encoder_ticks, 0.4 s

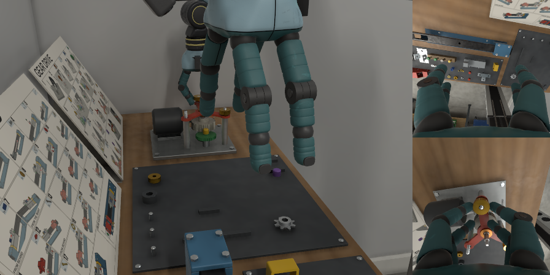R joints 19 90 -58 92 89 -51 -162, 332 -528 960, 0 0 -100, -96 28 0, 25, tips 19 -20 131, 19 21 131, -19 19 131, -19 -20 131. L joints 73 40 -70 98 -102 100 -36, 489 163 1156, 0 0 -100, 0 -100 0, 112, tips 19 66 131, 19 -66 131, -19 -66 131, -19 66 131. Torso joints 899. Base. Camera 627 473 1286, -28 -88 -39, -95 31 -2
2266,3076,1391,3098,3059,1463,210,25,19,-20,131,19,21,131,-19,19,131,-19,-20,131,2874,2504,1254,3163,886,3189,1644,112,19,66,131,19,-66,131,-19,-66,131,-19,66,131,899,0,0,2048

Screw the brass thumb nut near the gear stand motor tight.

2271,3060,1403,3074,3054,1449,525,7,19,-11,127,19,4,125,-19,5,125,-19,-5,125,2874,2504,1254,3163,886,3189,1644,112,19,66,131,19,-66,131,-19,-66,131,-19,66,131,899,0,0,2048
